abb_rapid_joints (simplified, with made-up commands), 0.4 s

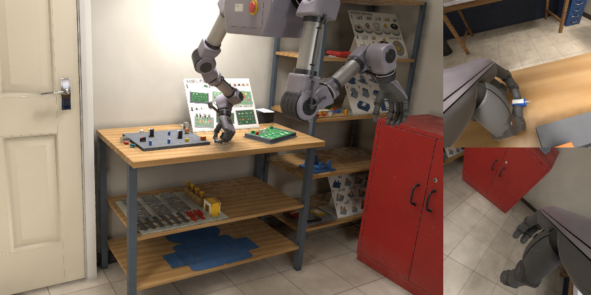R joints -15 3 140 0 -100 0, 313 -288 284, -21 -5 -98, 98 0 -21, 60, tips 15 9 125, 24 84 126, 5 84 125, -14 85 122, -36 84 110. L joints -15 37 67 71 -85 -100, 115 475 17, -42 5 -90, -12 99 11, 2, tips 15 -34 108, 22 -57 110, 5 -44 68, -12 -42 60, -27 -39 55. Torso joints 659. Base. Camera -896 -1263 564, 49 83 -27, 87 -50 6
T_ROB_R: MoveAbsJ [-14.9,2.9,140.0,-0.3,-100.0,0.0], v10, fine, tool0;
T_ROB_R: g_MoveTo 60.0;
T_ROB_R: Set_thumb [15.3,9.2,124.6];
T_ROB_R: Set_index [23.9,84.2,125.7];
T_ROB_R: Set_middle [5.0,84.2,125.3];
T_ROB_R: Set_ring [-14.2,84.8,121.7];
T_ROB_R: Set_little [-35.9,84.4,109.5];
T_ROB_L: MoveAbsJ [-15.1,37.2,66.6,71.4,-85.5,-99.6], v10, fine, tool0;
T_ROB_L: g_MoveTo 1.5;
T_ROB_L: Set_thumb [15.5,-33.8,108.0];
T_ROB_L: Set_index [21.8,-57.0,109.6];
T_ROB_L: Set_middle [5.0,-43.7,67.6];
T_ROB_L: Set_ring [-11.6,-41.6,60.0];
T_ROB_L: Set_little [-27.4,-38.8,54.8];
Set_torso [658.5];
Set_base [0.0,0.0,0.0];

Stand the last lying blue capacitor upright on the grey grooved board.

T_ROB_R: MoveAbsJ [-14.9,2.6,139.9,-0.5,-100.0,-0.2], v10, fine, tool0;
T_ROB_R: g_MoveTo 60.2;
T_ROB_R: Set_thumb [15.4,8.8,124.5];
T_ROB_R: Set_index [24.0,84.4,125.7];
T_ROB_R: Set_middle [5.0,83.7,125.3];
T_ROB_R: Set_ring [-14.6,85.5,121.7];
T_ROB_R: Set_little [-35.8,84.3,109.7];
T_ROB_L: MoveAbsJ [-18.4,39.9,72.3,74.4,-85.4,-96.4], v60, fine, tool0;
T_ROB_L: g_MoveTo 0.2;
T_ROB_L: Set_thumb [16.0,-36.2,106.8];
T_ROB_L: Set_index [21.8,-54.5,108.5];
T_ROB_L: Set_middle [5.0,-43.7,67.7];
T_ROB_L: Set_ring [-11.4,-41.4,59.3];
T_ROB_L: Set_little [-27.2,-38.5,54.0];
Set_base [-0.1,0.1,0.0];
